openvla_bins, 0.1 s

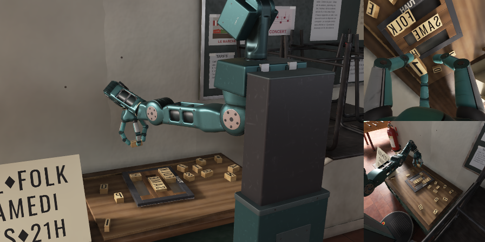R -190 85 1659, 14 96 22, -65 26 -71, 50, tips 0 -35 152, 26 15 151, -30 18 152. Base. Camera 765, 1 -96 -28

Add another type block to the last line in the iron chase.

128 138 131 128 128 128 61 128 128 128 128 128 128 128 128 128 128 128 128
